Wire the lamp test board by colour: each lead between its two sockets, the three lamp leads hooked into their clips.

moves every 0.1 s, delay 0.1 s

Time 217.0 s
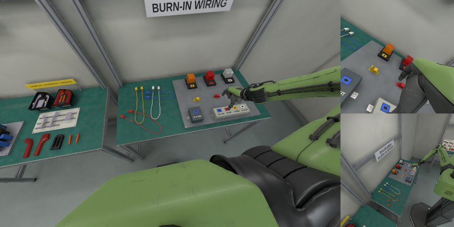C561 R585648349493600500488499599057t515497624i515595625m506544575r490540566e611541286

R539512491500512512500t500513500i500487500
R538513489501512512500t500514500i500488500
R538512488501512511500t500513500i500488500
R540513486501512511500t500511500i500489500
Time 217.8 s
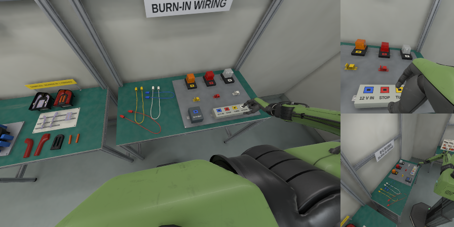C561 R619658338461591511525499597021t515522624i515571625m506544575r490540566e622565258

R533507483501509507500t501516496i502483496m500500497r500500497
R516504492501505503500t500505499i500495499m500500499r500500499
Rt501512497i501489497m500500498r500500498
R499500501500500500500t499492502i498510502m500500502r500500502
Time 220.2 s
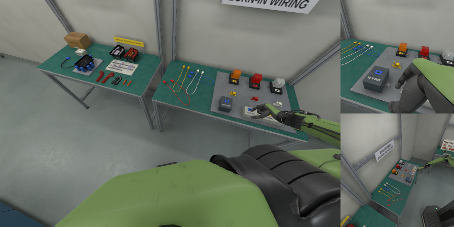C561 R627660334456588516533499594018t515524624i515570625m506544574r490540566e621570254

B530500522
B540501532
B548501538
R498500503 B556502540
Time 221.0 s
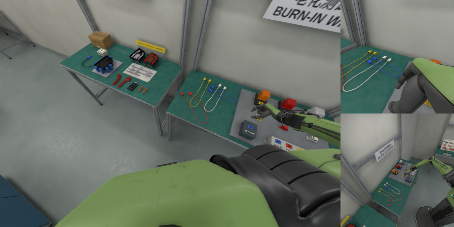C561 R627660334456588516533500594018t515524624i515570625m506544574r490540566e621570253

B572504550
B570504548
B565503544
B560503540
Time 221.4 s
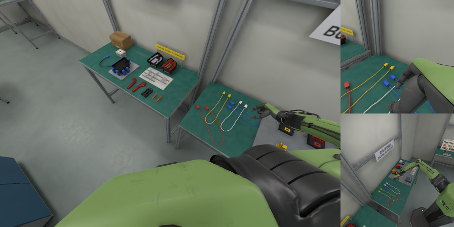C561 R627660334456588516533500594018t515524624i515570625m506544574r490540566e622570253

B553502535
B546502529
B536501522
R501499498 B525501516
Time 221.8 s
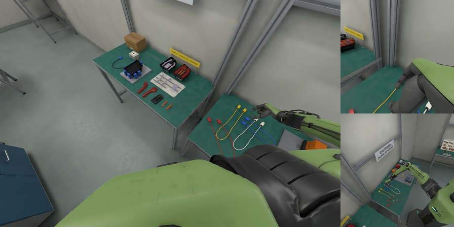C561 R627660334456588516533500594018t515524624i515570625m506544574r490540566e622570252

R502499497 B514501509
R502499496
hold
hold
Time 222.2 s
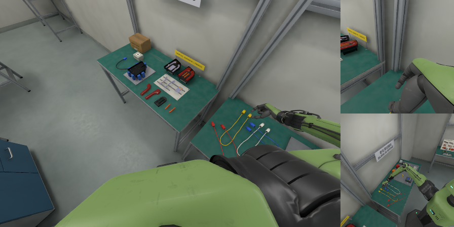C561 R627660334456588516533500594018t515524624i515570625m506544574r490540566e622570253

hold
hold
hold
R500504500e500504500
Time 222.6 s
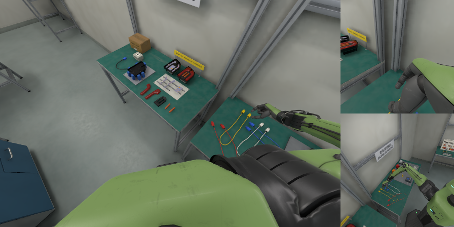C561 R627660334456588516533500594018t515524624i515570625m506544574r490540566e622570253

R500511499e500512500
R500520499e500520499
R500527501e500525498
R500530501e500528496
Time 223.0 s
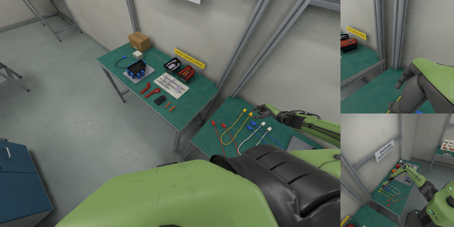C561 R627660333456588516534499594018t515524624i515570625m506544574r490540566e622570253

R500528501e500526498
R500526501e500525499
R500521502e500521502
R501514502e500515503
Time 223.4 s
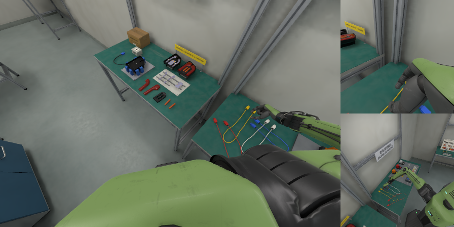C561 R627661334456588517534499594018t515524624i515570625m506544574r490540566e622571253

hold
hold
hold
hold
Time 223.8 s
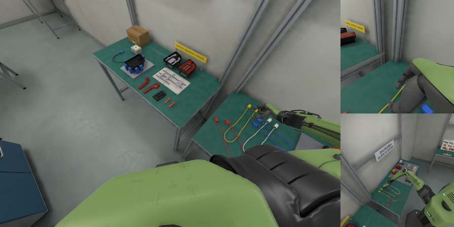C561 R628660334456588516533500594018t515524624i515570625m506544574r490540566e622570253

hold
R507506489499505505500
R515510479499509510500
R521511474500512513500
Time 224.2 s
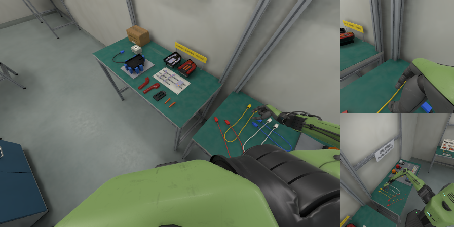C561 R630662330451585518539503592018t515524624i515570625m506544574r490540566e621572250

R521508477500512512500
R521507480501513511500
R521506483501513511500
R523509482503514509500
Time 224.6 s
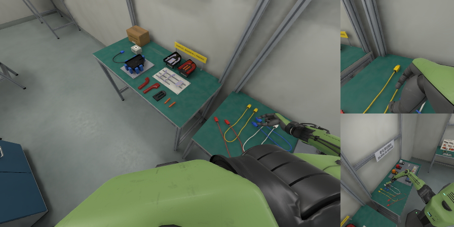C561 R639664322442576529554510584018t515524624i515570625m506544574r490540566e620580245

R523513483504515506500
R520517486504514503500
R516518491504513501500
R512516496504510500500
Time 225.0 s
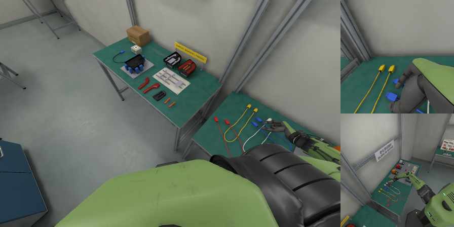C561 R647670317444570544568509572018t515524624i515570625m506544574r490540566e616590241

R508513499503508499500
R504507500502504499500
hold
hold
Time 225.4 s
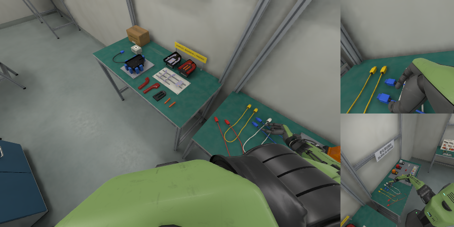C561 R650674317448569550573506568018t515524624i515570625m506544574r490540566e613595241

hold
R500497501
R500491500e500491500
R500484500e499484500
R499481500e499481500
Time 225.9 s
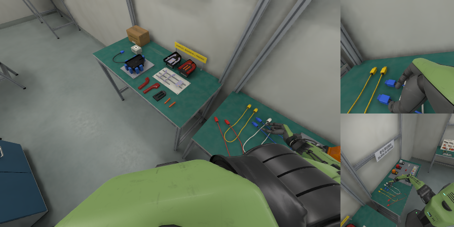C561 R650673317448569550573506568018t515524624i515570625m506544574r490540566e613593241

R498486500e499486500
hold
R500499500
hold
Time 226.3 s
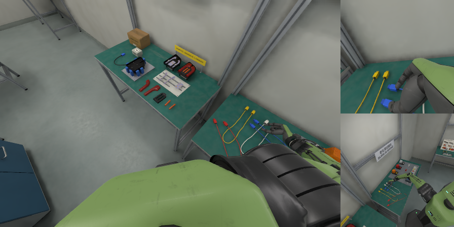C561 R650674317448569550573506568018t515524624i515570625m506544574r490540566e614595241

hold
hold
R491517507502504496500
R484535515504507493500
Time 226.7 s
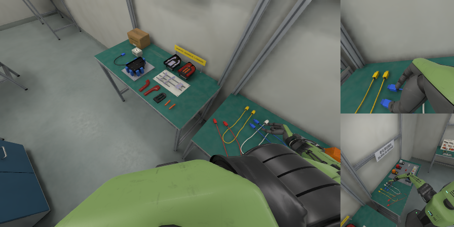C561 R650673317448569550573506568018t515524624i515570625m506544574r490540566e613595241

R481538518504507493500
R487529516503505495500
R493515510501503497500
R498506503
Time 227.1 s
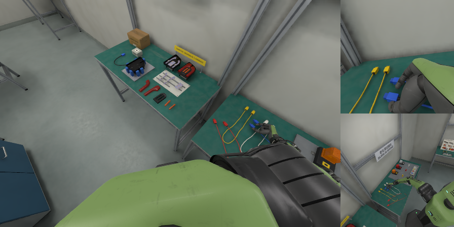C561 R644687324459570558579496561018t515524624i515570625m506544574r490540566e604608244

hold
hold
Rt499503500i500496500
Rt499504500i500495500
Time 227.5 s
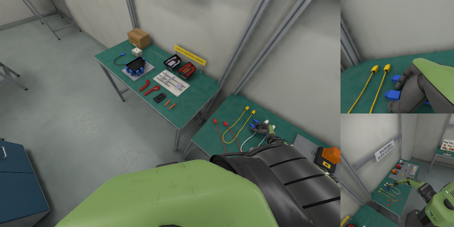C561 R644688324460571558580496560017t516524624i515569625m506544574r490540566e604608244

hold
Rt499504500i500495500
Rt499504500i500495500
Ri500495500
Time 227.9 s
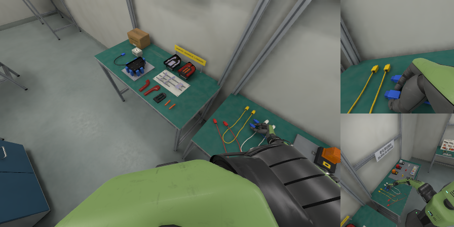C561 R644688324460571558580496560010t517528624i516563626m506544574r490540566e604608244

Rt498504500i500495500
Rt498504500i500495500
Rt498501500i500498500
Rt499508497i501492497m500500499r500500499
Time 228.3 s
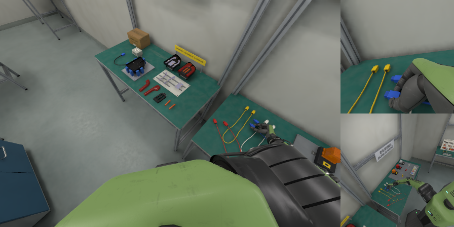C561 R644687324460571558580496560007t516530625i515560626m506544574r490540566e604608244

Rt500514495i502486494m500500497r500500497
Ri502487495
Rt500508498i501493498m500500497r500500497
Rm500500497r500500497
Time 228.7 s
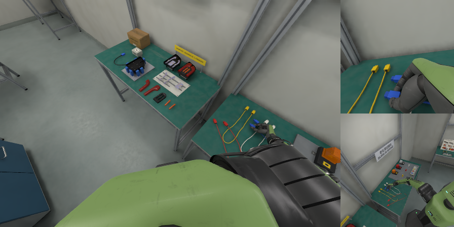C561 R644688324460571558580496560006t516531624i516559625m506544572r490540563e604608244

Rm500500497
Rm500500497r500500497
hold
R500499500m500500497r500501497
R500491500501498501500
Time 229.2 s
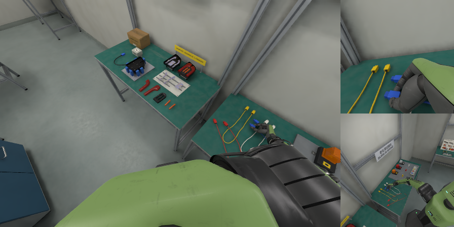C561 R644688324460571558580496560006t516531624i516559625m506544568r490541560e604608244

R501480501502495503500
R502467503504492505500m500500497r500501498
R501459506505490506500
R498456511506489507500
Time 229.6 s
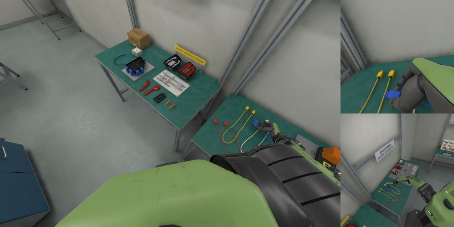C561 R644676325450565557573498568006t516531624i516559625m506544564r490542557e609601244

R495456515507488507500
R492457518508488507500t501509498i501492497m500501499r500501499
R491458520508489507500
R490458521508490507500t501508498
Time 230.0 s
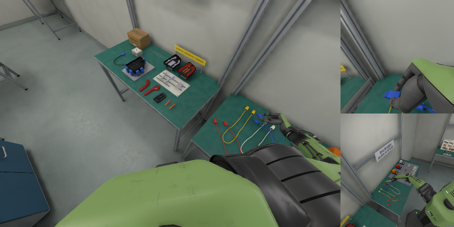C561 R641658332435554553562497579006t516531624i516559625m506545563r490543556e614594247

R488459521508491506500i501493498
R487459521508491506500
R488462519508492505500
R492475512505495504500
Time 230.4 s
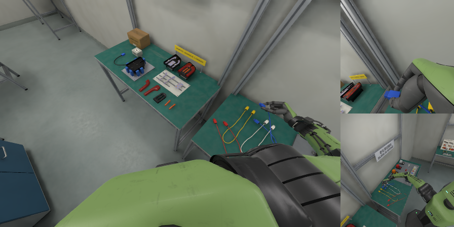C561 R636641340424543549551493585007t516531624i516560625m506545563r490543556e616589252

R496490505
hold
hold
R500500499
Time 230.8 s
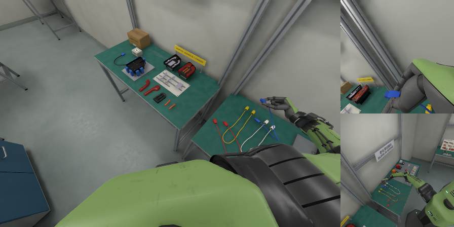C561 R635639342423541549550492586007t516531624i516560625m506545563r490543556e616589253

hold
hold
hold
hold
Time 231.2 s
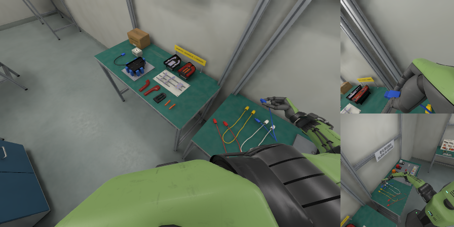C561 R635639342423541549550492586007t516531624i516560625m506545563r490543556e616589253

hold
B500500493
B500500479
R500500499 B500500461
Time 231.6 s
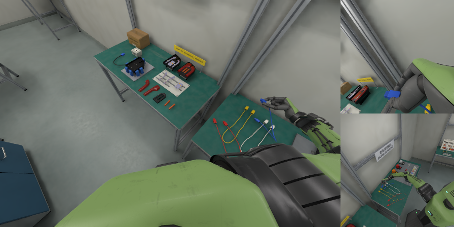C561 R635639341423541549550492586007t516531624i516560625m506545563r490543556e616589252

B499500446
R502499497 B499500436
B500500430
B501500428
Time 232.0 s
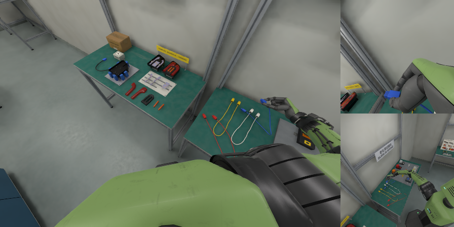C561 R635639341423540549550492586007t516531624i516560625m506545563r490543556e615589253

R499500501 B501500430
B501500437
B501500450
B501500466
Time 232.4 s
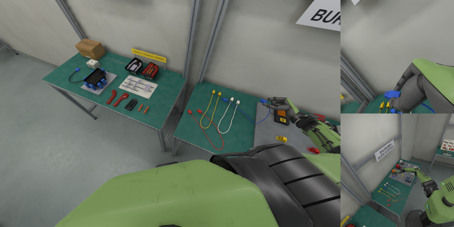C561 R635639341423541549550492586007t516531624i516560625m506545563r490543556e615589255

R498500501 B501500483
R497499502t502507498
hold
hold
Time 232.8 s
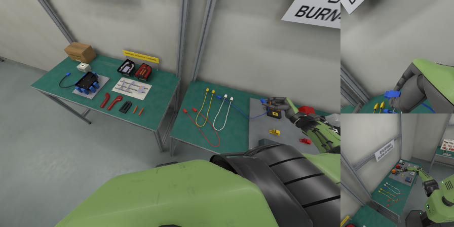C561 R635639341423541549550492586007t517531624i516560625m506545563r490543556e616589252

hold
R497480508504496502500
R493460516507493504500
R491448521508491505500
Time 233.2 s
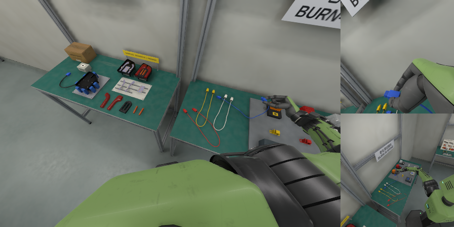C561 R634634344420537548548490587007t517531624i516559625m506545563r490543556e616588254

R491449518508491506500t500508498i501491497
R492448515508492506500t500507498i501492497
R493447512509492506500t500508498i501491497
R493446511509492505500t500507498i501493498
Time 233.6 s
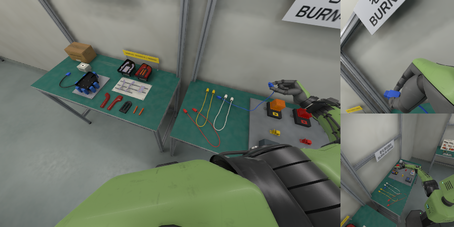C561 R630612350413526541538484591007t517531624i516559625m506545563r490543556e617582259

R493447509508492505500t500509498i501492498
R494448507508492505500t500508498i501493498
R494451504508493505500i501492497
R495455502507494505500t501507498
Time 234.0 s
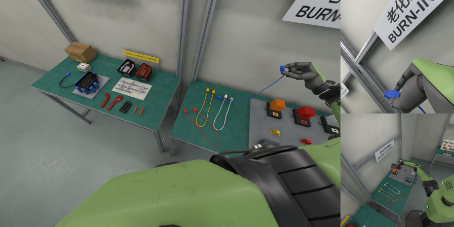C561 R627588353407514533528474592006t517531624i516559625m506545563r490543556e618575264

R495458501506494505500t501509498i502490497
R496463501506495504500t501511497i502489497
R496466500505496503500t501513496i502487496
R496470499505496503500t501511497i502489496
